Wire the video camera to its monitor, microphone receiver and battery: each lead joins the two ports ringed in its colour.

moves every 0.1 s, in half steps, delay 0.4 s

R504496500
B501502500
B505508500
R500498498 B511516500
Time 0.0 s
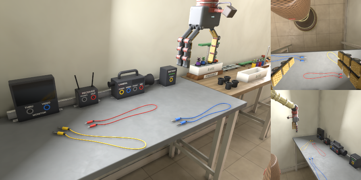C523 R551543403500600499416500445132e638438357

B517524500
B521531500
B526538500
B530543500
B533548500
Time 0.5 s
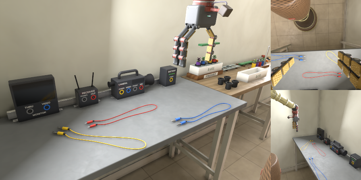C523 R546543403499600499416499445132e634438357

B535552500
B537555500
B539557500
B539557501
B538556501
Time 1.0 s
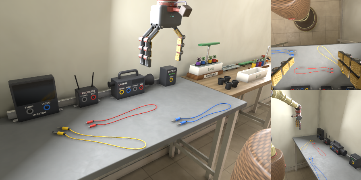C523 R518543404500600499416500445132e608438358

B537555500
B535552500
B533547500
B529542500
B525537500
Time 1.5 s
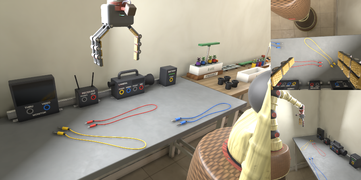C523 R480543404500600499417500445132e572438358

B520530500
B515522500
B510514500
B505507500
hold
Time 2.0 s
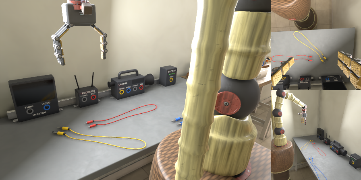C523 R452543404500600499416500445132e542438358

hold
hold
hold
R499510510500500500460
R505524522500498500460
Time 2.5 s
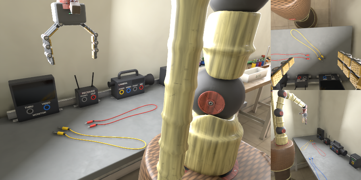C523 R446543404500600499416500445132e534438358

R508550540500488500460
R509574555500474500500
R509594563500454500500
R509600563502436500460
R509596557502428502460
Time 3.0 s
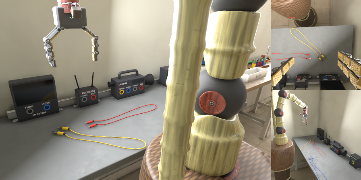C523 R446547408500600499417500444132e532438359

R509588553502426502460
R509584551502424502460
R509584549502424502460
R507586550502426502460
R507590552502426502460
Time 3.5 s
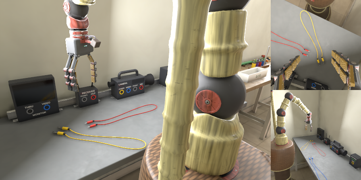C523 R447573424500600498456499410098e519444372

R505598550502428502465
R506602544504434502500
R506592530504452500500
R505576514502470500500
R504550504502486502500
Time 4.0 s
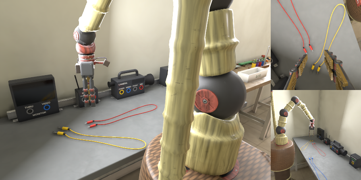C523 R449598439500600499524499403052e506454387

R504530500
R502510500
hold
hold
hold
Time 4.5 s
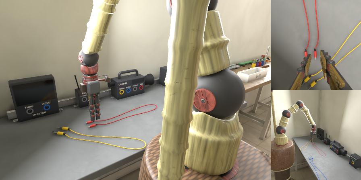C523 R449619444500600500554500416030e497466399

hold
hold
R506494498
hold
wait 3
R502508502
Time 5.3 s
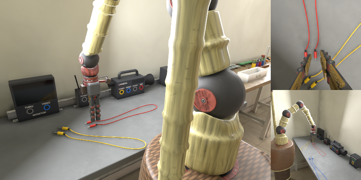C523 R449620444500600500553500415030e496467400

R504522502500498500500
R504534502
R504536502500498500500
R502526502
R504514500
R502504498
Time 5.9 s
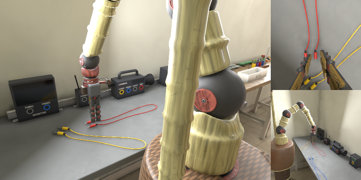C523 R450622445500600500554500416030e495469401

R504500498
hold
hold
hold
R502500500
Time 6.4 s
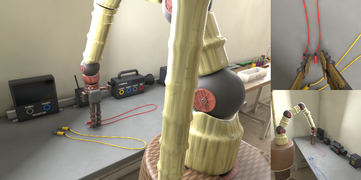C523 R450629445500600500555500416030e492473404

R502504498
R502506498
R502506498
R504506500
R502496500
hold
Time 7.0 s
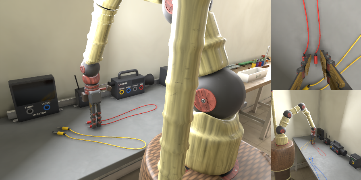C523 R450630445500600500555500416030e492473404

hold
R504498498
hold
hold
R504496498500500500470
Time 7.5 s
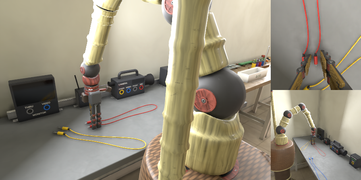C523 R449631445500600500555500416030e492474404

hold
R502496500
hold
hold
hold
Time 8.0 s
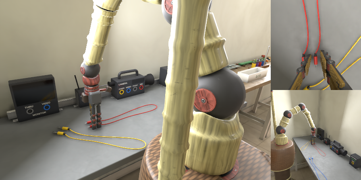C523 R450631445500600500554500416030e492474404

hold
hold
hold
hold
hold
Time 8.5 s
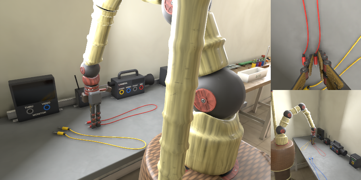C523 R450631445500600500555500416012e492474404

R502488500
R502474502
R503450510500510500500
R505430522500524500500
R506432536500542500500
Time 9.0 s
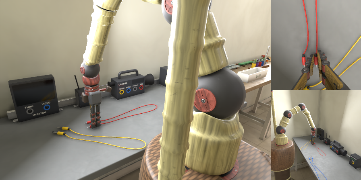C523 R450631445500600500554500416010e492474404

R507450546500560500500
R507472550500570500500
R503484552500572500500
R505492550500572500500
R505496548502572500500
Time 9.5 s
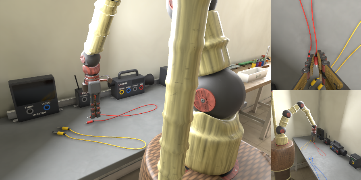C523 R450618450500600500539500408010e497467402

R507498548502572500500
R505500548502572500500
R503502554502572500500
R499506558502570500500
R495512562502554502500
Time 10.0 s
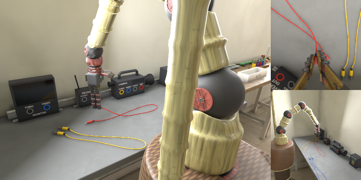C523 R451615464500600500473500404010e499470408

R489516561502534502500
R485516549500518500500
R486512529
R493506514
hold
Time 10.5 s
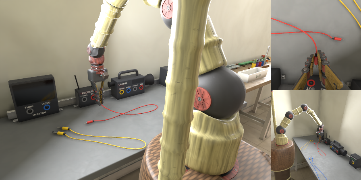C523 R451617479500600500422500438010e498477416

R504496498502500502500
hold
hold
R498498508
R489498521
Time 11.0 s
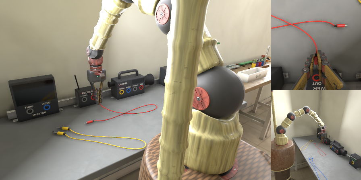C523 R447620487501600500417500444010e495483421

R482496529
R482496531
R485496525
R489496519
R493494514
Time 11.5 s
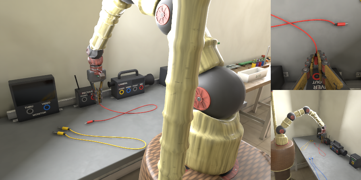C523 R446620489500600500417500444010e495484422

R495496510
hold
hold
R502498504
hold
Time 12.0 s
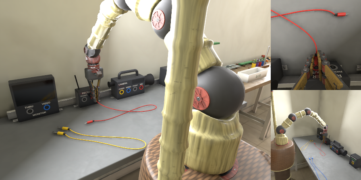C523 R442620495500600500417500444010e493489425

hold
R502498504
R497496510502500502500
R493494514
R491492518
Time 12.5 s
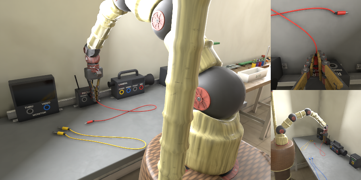C523 R441620496500600500417500444010e493490426

R487490521504500502500
R487488525506500502500
R487488523
hold
hold
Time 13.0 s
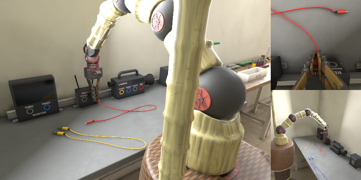C523 R441620497500600499417500444010e492491427

R491488518
R498492508
R504496498504500504520
R504496496502500502500
R504496496
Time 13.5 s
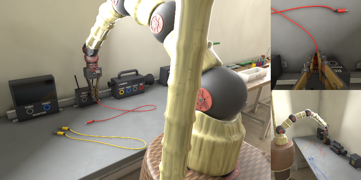C523 R440620498501600499417500444011e491494428

hold
hold
hold
hold
hold
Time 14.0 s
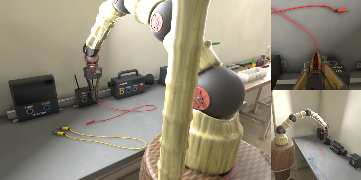C523 R440620498500600500417500444012e492491427

hold
hold
R508486492
R513470483500498500500
R518452463500484500500
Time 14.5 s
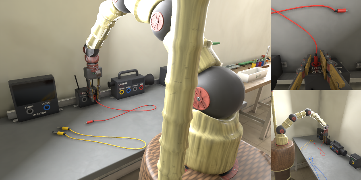C523 R440620498500600500417500444031e492491426

R521444445500468502500
R518452435502450502500
R512468435500436500500
R506484436500432500500
R503490442500430502500
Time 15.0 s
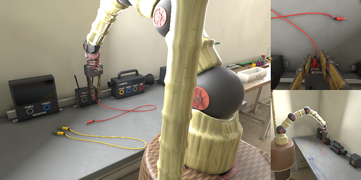C523 R443613492500600500422500437031e494485423

R503494442498430502500
R505496444498430502500
R505498442500430502500
R503502440500432502500
R502510436498432502500
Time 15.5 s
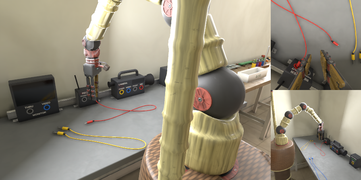C523 R444607475497600501472500404031e498472411

R501520440498436502500
R505536452498450500500
R504546468498466502500
R503540484498482502500
R504526494
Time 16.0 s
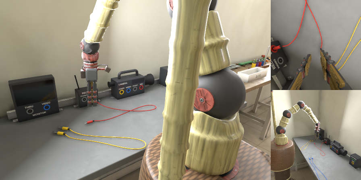C523 R444609459496600499535500406031e499467404

R504510498
hold
hold
hold
R502512500
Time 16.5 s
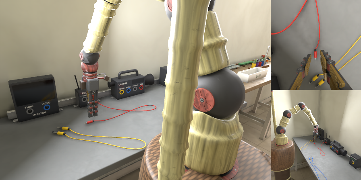C523 R444619453496600497555500416031e496471405

R500530502
R502542502
R502542502
R504532498
R504516498
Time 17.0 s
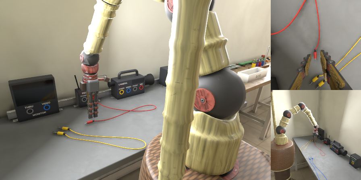C523 R444622453496600497555500416031e495472405

R502504498
hold
hold
R502498500500502500470
hold
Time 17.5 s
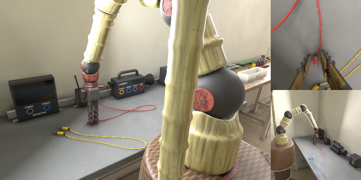C523 R444631453496600497555500416031e492478409

hold
hold
R502498500
hold
hold
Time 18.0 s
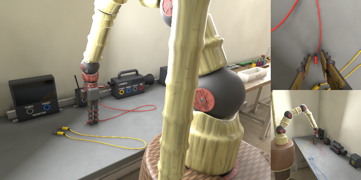C523 R444631453496600497554499416029e492478409

hold
hold
hold
R504488500
R506474502
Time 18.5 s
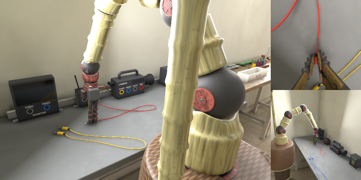C523 R444631453496600497554500416011e492478409

R517452513500502500500
R533428526500508500500
R554424543500520500500
R577442562500534500500
R592468575500546500500
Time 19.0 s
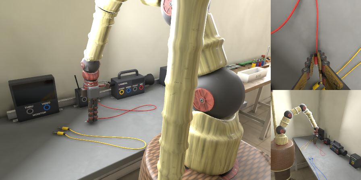C523 R445628454496600497554500416010e493477408

R596486581500554498500
R598498582500558498500
R598502582500562498500
R598500582502564498500
R598498582502566498500
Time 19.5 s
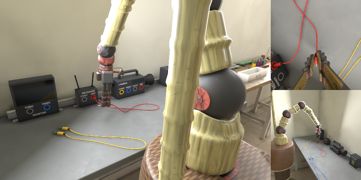C523 R463614469494600498528500404010e506468409

R600500582502566498500
R600500582502564498500
R598500582502562500500
R596500581502558500500
R594500583502552498500
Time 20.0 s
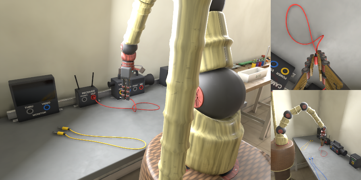C523 R489614492494600501469499405010e519470420

R588504583502544498500
R566510580502532498500
R534518572502518498500
R507520554502508498500
R492514534
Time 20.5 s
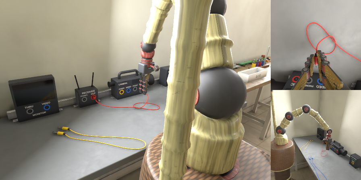C523 R516615515496600504425499434010e532477431

R489506515
hold
hold
hold
hold
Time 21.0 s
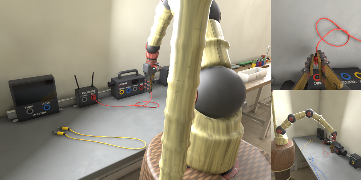C523 R522620530497600504417500444010e536488441

hold
hold
R496496496
hold
R496496496
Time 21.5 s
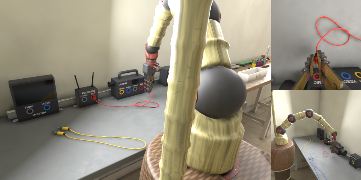C523 R522620531497600505417500444010e535489442

hold
hold
R491496510
R483496523
R478496529
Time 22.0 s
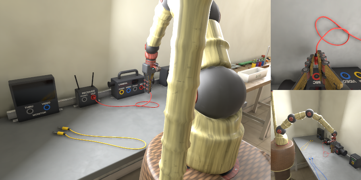C523 R521620530497600505417500444010e535489442

R481498525
R485496519
R487494515
R491494510
R494498506
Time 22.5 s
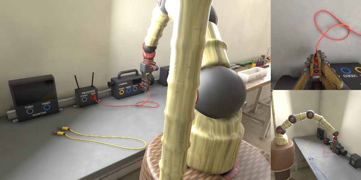C523 R517620536497600504417500444010e533492444

hold
hold
hold
R494496506
R489494511
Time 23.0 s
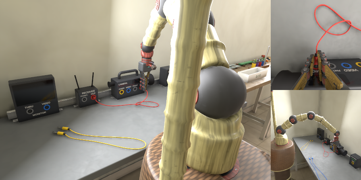C523 R515620539497600504417500444010e532496446

R487492515502500502500
R487490517504500502500
R485490521506500502500
R483488525
R485488519
hold
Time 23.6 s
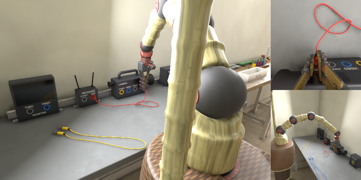C523 R514620540497600503417499444010e531498447

hold
R494492506
R500494496504500502520
R502496494
hold
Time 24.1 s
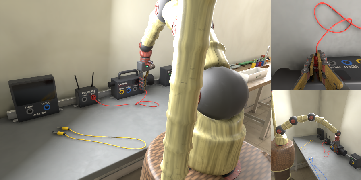C523 R514620541497600503417499444011e531500449

R500494494502500500500
hold
hold
hold
hold
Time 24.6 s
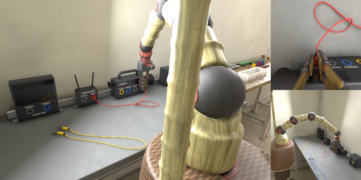C523 R513620541497600504417499444017e531498448

hold
hold
R500496496
hold
hold
R500496496
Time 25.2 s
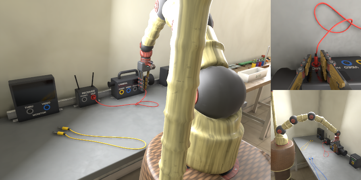C523 R514620541497600504417500444031e531498447

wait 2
R505482490
R511466481
R526446457500492500500
R540438430500480500500
R553448407500466500500
R562468391498454498500
